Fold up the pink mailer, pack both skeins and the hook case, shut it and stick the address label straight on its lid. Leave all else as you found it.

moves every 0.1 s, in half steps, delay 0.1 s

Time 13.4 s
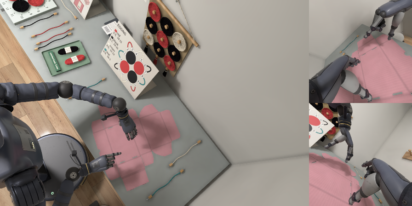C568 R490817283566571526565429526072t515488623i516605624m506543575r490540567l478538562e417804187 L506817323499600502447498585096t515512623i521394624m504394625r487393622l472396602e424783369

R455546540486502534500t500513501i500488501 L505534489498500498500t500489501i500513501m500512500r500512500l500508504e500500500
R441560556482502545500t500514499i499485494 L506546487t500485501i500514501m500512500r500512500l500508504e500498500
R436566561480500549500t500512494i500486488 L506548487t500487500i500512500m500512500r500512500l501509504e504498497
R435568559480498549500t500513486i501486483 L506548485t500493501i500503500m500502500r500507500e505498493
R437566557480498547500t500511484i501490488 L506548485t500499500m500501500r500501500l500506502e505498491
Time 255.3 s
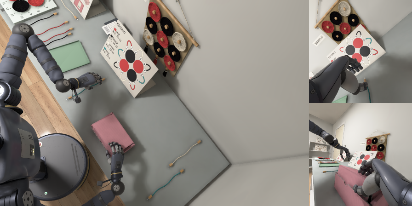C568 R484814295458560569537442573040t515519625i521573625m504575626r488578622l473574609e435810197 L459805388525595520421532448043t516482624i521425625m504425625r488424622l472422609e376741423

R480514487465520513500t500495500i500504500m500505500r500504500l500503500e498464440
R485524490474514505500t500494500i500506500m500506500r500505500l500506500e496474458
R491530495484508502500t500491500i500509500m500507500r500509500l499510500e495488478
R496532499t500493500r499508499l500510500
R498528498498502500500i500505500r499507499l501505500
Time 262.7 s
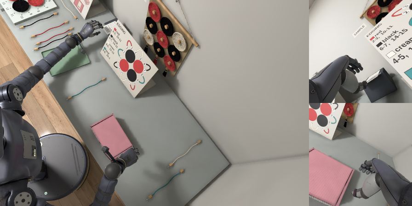C568 R508802287490598515584500555063t515508625i521585625m504585626r487586621l472588609e466789199 L456817498568545558463589474036t515478624i521428625m504428625r488427622l472425609e371806400

R500536500e502538500 L500536500e498540500
R500520500e502524502 L500520500e496528501
hold
hold
R500500498
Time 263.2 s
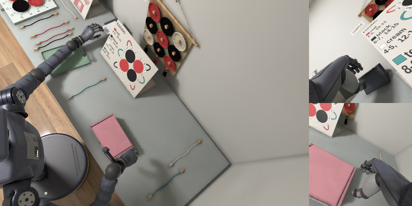C568 R508808287491598515584500554063t515508625i521585625m504585626r487586621l472588609e467798199 L456824498568545558463589474036t515478624i521428625m504428625r488427622l472425609e371814400

hold
Ri500499500m500499500r500499500l500499500 Lt500499500m500501500r500501500
Rt500504500i500495500m500495500r500495500l500494500 L511502507t500495500i500504500m500505500r500505500l500505500
L529502518500498500500r500505500
Ri500495500m500495500r500495500l500495500 L535500524i500504500m500505500r500505500l500505500
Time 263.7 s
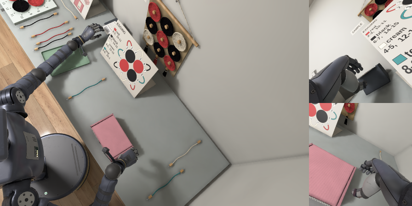C568 R508808287491598515584500555058t515509625i521582625m504582626r487583621l473584609e466797199 L458824499568545558463589474031t515476624i521430625m504431625r488430622l472428609e373814400

Rt500504500i500495500m500495500r500495500l500495500 L533500522t500497500i500504500m500505500r500505500l500505500
Rt500504500i500495500m500494500r500495500l500495500 L524500517t500497500i500504500m500505500r500505500l500505500
Rt500504500i500495500m500494500r500495500l500495500 L513500510t500497500i500504500m500505500r500505500l500505500
Rt500504500i500495500m500494500r500495500l500495500 L505500505t500497500i500504500m500505500r500505500l500506500
Rt500505500i500495500m500494500r500495500l500495500 Lt500497500i500504500m500505500r500505500l500506500
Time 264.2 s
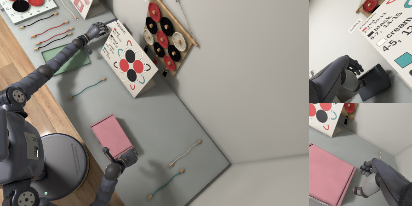C568 R508809287491598515584500555043t515516625i521574625m504573626r487575621l472576609e466797199 L465824504567545558463589473018t515471624i521437625m504439625r488439622l472436609e385808404

Rt500505500i500495500m500494500r500495500l500495500 Lt500496500i500504500m500505500r500505500l500506500
Rt500505500i500495500m500494500r500495500l500495500 Lt500496500i500504500m500505500r500505500l500506500
Rt499505500i500495500m500494500r500495500l500495500 Lt500496500i500504500m500505500r500505500l500506500
Rt499506500i500495500m500494500r500495500l500495500 Lt500496500i500505500m500501500r500506500l501505500
Rt500506500i500495500m500494500r500495500l500495500 L500500500t500496500i500505500
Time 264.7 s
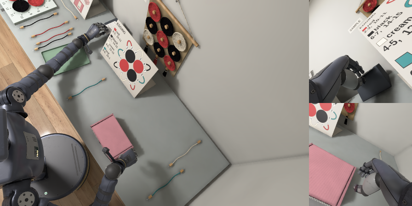C568 R508809287490598515584500555029t515522625i521567625m504565626r488567621l472568609e466797199 L465824504567545558463589473008t515466624i521442625m504445626r488446622l472445610e385808404

Rt500506500i500495500m500494500r500495500l500495500 Lt500496500i500505500
Rt500506500i500495500m500494500r500495500l500495500 L500494500t500496501i501500500r500501499
Rt500506500i500495500m500494500r500495500l500495500 L502484502t500496500
Rt500506500i500494500m500494500r500495500l500495500 L504468503t500497499i500503499m500501499r500501499l500502500
Rt500506500i500494500m500494500r500495500l500495500 L509452507502500500500t500493497i499506498m500503499
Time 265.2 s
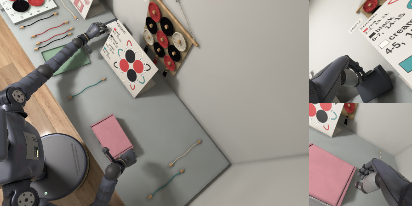C568 R508809287491598515584500555009t515532625i521558626m504554626r487559621l472560609e466797199 L465820504567545558463589473001t516461625i521445625m504445625r488449621l473448609e383807405

Rt500506500i500494500r500495500l501495500 L511440509t501489495i499509497m500504498
Rt500506499i500494499r500495500l501495500 L513430508t501488495
Rt500506499r500495500 L507422505m500503499l500501500
Ri500498500l500498500 L500420500
Rt500504499i500498500m500499499 L498442498i499507498
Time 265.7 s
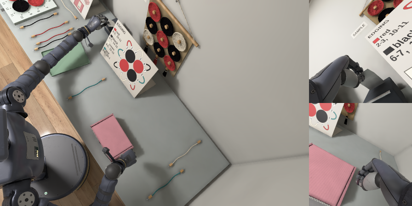C568 R508809287490598515584500555000t515539624i521552625m504550626r487552622l473553609e466797199 L468803506567545559463589474000t515459623i521448625m504446625r488449621l473450610e380803408

Rt501509497i500495498m500498498 L498474498
Rt501514495i499491497m500496498
Rt501509497i500495498m500498499 Li500508497m500504498
Rt501502499i500498499m499500500
Ri500497499 L487492482502496502500
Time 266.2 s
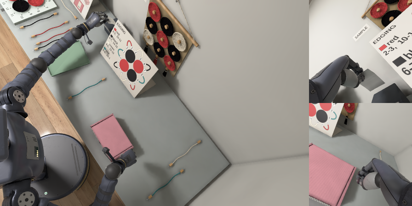C568 R508809287490598515584500555000t515542624i521551626m504549625r487551622l472553609e466797199 L467798505567545559463589474000t515459623i521448625m504447625r488449621l473450609e376800411

L465480452508488503500
Rm501500500 L448470430513484504500
Rm501500500 L439466421513482506500
L439466417513482506500
L442468413513484504500
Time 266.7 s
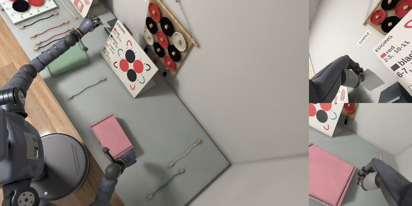C568 R508809287490598515584500555000t515541624i521551626m504550625r487551622l472553609e466797199 L454791488556542572462590478000t515459623i522448625m503447625r488449621l473450609e357811401

L445470408511488505500e433526452
L453476403508492503500e435520452
L464484398506496499500e449520450
L484492395502502498500e463524448
L502500393500506498500e478524453
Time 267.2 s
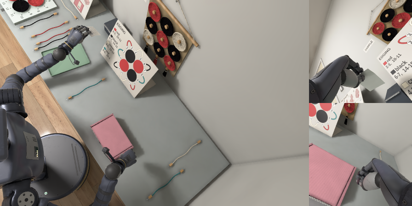C568 R508808287490598515584500555000t515541624i521551626m504550625r487551622l472553609e466797199 L443785464551537578462591481000t515459623i522448625m503447625r488449621l473450609e343817390

L516506393497508496500
L526508396496508497500
L535508397496508497500
L537510398496508499500e519528461
L537508398498508498500e523528461
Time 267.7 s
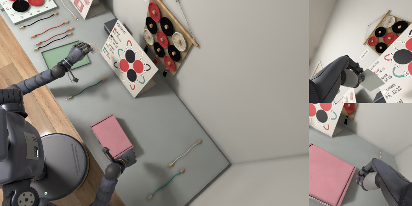C568 R508809287490598515584500555000t515541624i521551626m504550625r487551622l472553609e466797199 L449787435557538573463591481000t515459623i522448625m503447625r488449621l473450609e342825377

L537508398498506498500e532532455
L537506398498504498500e539534446
L537504396498504498500e542532440
L537502396500504498500e543530432
L535502397500504498500e540524434
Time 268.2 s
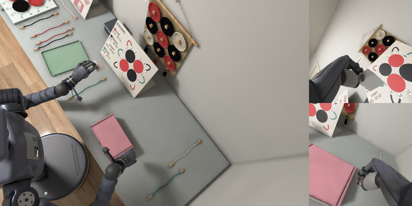C568 R508809287491598515584500555000t515541624i521551626m504550625r487551622l472553609e466797199 L459789407560539570464591481000t515459623i522448625m503447625r488449621l473450609e351834363

L532502395500502498500e531514460
L530502395500502498500t501490497e529506490
L528502395500502498500e533504508
L526502396500502498500e542502515
L524504394498502498500e550502515
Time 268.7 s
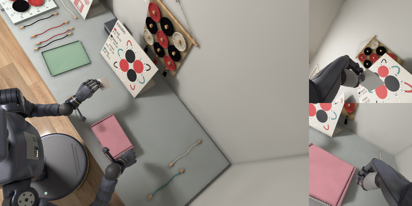C568 R508809287491598515584500555000t515541624i521551626m504550625r487551622l472553609e466797199 L467789377562537569465592482000t515459624i522448625m503447624r488449621l473450609e361838354

L524506394498504498500t501489496i498509496l500501500e560500512
L524506394498504498500e570500509
L524510396496504501500e577496502
L524514396494506501500e575494488
L524516396494506501500e557498458
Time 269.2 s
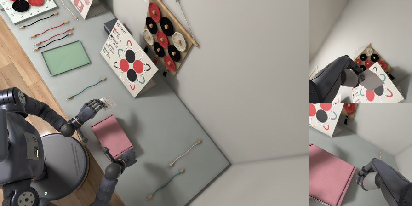C568 R508809287491598515584500555000t515541624i521551626m504550625r487551622l472553609e466797199 L474791348564538567466592480000t515459624i520449625m503447624r488449621l473451609e378838355

L525518398492506503500e540502434
L527520398490508503500e531500427
L529522397490510503500e543492446
L525522404493510505500e561484472
L520520427493508505500e557482486
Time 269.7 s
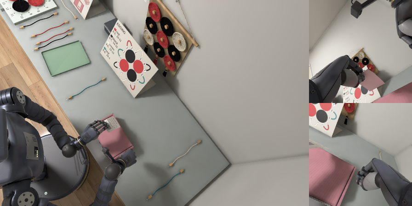C568 R508808287491598515584500555000t515541624i521551626m504550625r487551622l472553609e466797199 L481796319568544559463590476000t515459624i520449625m503447624r488449621l473451609e391837340

L516514451e541486490
L507506477496502501500e520492495
L501502494498502500500
hold
hold
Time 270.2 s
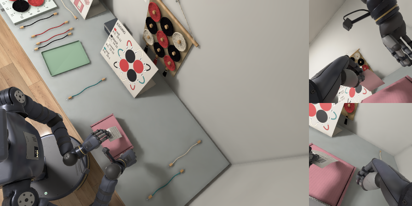C568 R508809287491598515584500555000t515541624i521551626m504550625r487551622l472553609e466797199 L483799310569546556461589474000t515459624i520449625m503447624r488449621l473451609e401833338

hold
L507514505498502498500e507498519
L513526510494504497500e506500529
L509528509
L502524502
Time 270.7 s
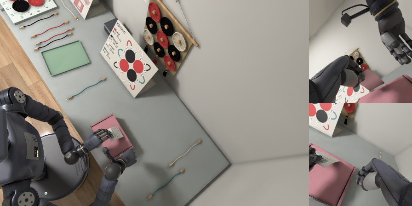C568 R509809287490598515584500555000t515541624i521551626m504550625r487551622l472553609e466797199 L485803312570547553462588472000t515459624i520449625m503447624r488449621l473451609e401834342

L491524493
L482526488
L478532487
L480536489
L485538490
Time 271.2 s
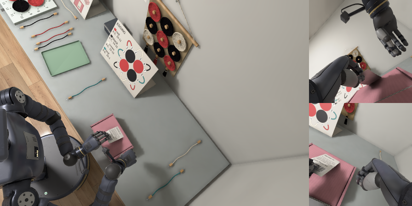C568 R508809287490598515584500555000t515541624i521551626m504550625r487551622l472553609e466797199 L482810309570547553462588473000t515459624i520449625m503447624r488449621l473451609e397835342

L489536493
L494522497
hold
hold
hold
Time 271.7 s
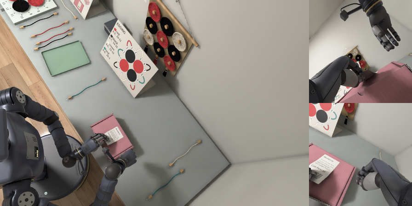C568 R508809287490598515584500555000t515541624i521551626m504550625r487551622l472553609e466797199 L479816308570547553462588472000t515459624i520449625m503447624r488449621l473451609e394836342

R484502534 L500500500
R469504569 L500502500
R463504584
R462504582 L500504502
R462510578 L500506500
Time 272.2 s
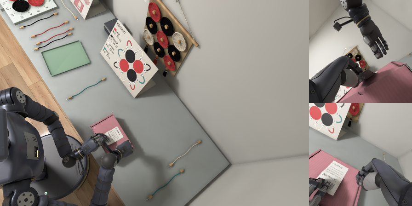C568 R502809301490598515584500555000t515541624i521551626m504550625r487551622l472553609e469800209 L479817308570547553462588472000t515459624i520449625m503447624r488449621l473451609e394836342

R459518572 L500506498
R457528570 L500508500
R460536562 L498508500
R475538538
R491536511 L500502500
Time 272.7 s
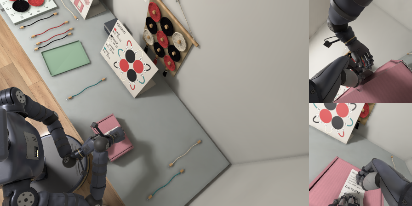C568 R492816319490598514584500555000t515541624i521551626m504550625r487551622l472553609e470805225 L479819308570547553462588472000t515459624i520449625m503447624r488449621l473451609e393836342

R500536500
R500536498
R497536496
Rt501508498i499495498m500501501
Rt501513496i499492497m500499501
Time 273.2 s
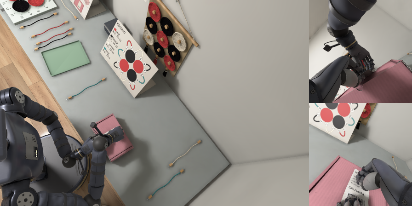C568 R492820320493598516584498555000t515541624i521551626m505548623r488549620l472553609e468807226 L479819308570547553462588473000t515459624i520449625m503447624r488449621l473451609e393836342

hold
Lt501492497i500506498m501503499
Lt500497499i500502499m500501499
Lt500501500i500499500m500499500r500499500l500499500
Lt500502500i500498500m499498500r500497500l500497500
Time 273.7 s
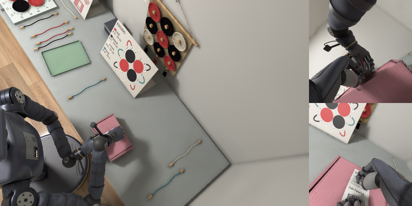C568 R492820320493599515584498555000t515542624i521551626m505547623r488549620l472553609e468807226 L479819308570547553462588473000t515460624i520448625m504447624r488449621l473451609e393836342

Lt500503500i500497500m500496500r500496500l500496500
Lt500504500i500496500m500495500r500495500l500495500
Lt500513500i500487500m500489500r500488500l499485500
Lt500514500m500490501r500488501l500487500
Lt500514500i501491500l500491500
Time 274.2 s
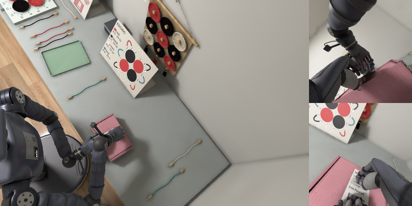C568 R492820320493599515584498555000t515542624i521551626m505547623r488549620l472553609e468807226 L479819308570547553462588472013t515466624i520439625m503438624r488439621l472440610e393836342

Lt500514500r500496500l500494500
Lt500514501l500496500
Lt500514501
Lt500514502m501500500
L495506495t500515502
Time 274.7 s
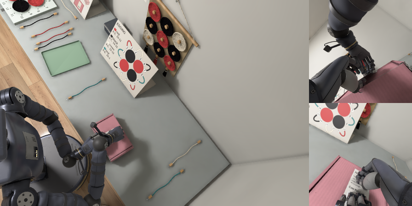C568 R492820320493599515584498555000t515542624i521550626m505547623r488549620l472553609e468807226 L479818308571547553463588472022t515470622i521433625m503434625r488433621l472431609e393836342

L491506491t500515502
L484506486t500515502
L477506481
Rt501507497i500496498m500499501r500498502l500496500 L473504477t499516502e491502493
Rt501505498i500497498m500500501 L475504481
